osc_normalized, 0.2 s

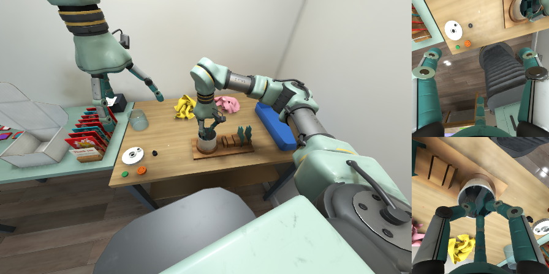R 487 -204 130, -2 1 -100, 25 97 0, 23, tips 0 -19 147, 17 10 147, -18 10 146. L 452 30 350, 0 0 -100, 0 -100 0, 142, tips 0 82 147, 71 -41 147, -71 -41 147. Camera 99 -33 554, 61 -27 -74, -40 -91 0

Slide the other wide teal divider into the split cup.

[-0.032, -0.122, 0.064, 0.000, 0.000, 0.000, 0.69, 0.000, 0.000, 0.000, 0.000, 0.000, 0.000, 0.010, -0.005, -0.001, 0.000, 0.000, 0.000, 0.000, 0.000, 0.000, -1.00, 0.000, 0.000, 0.000, 0.000, 0.000, 0.000, 0.000, 0.000, 0.000]
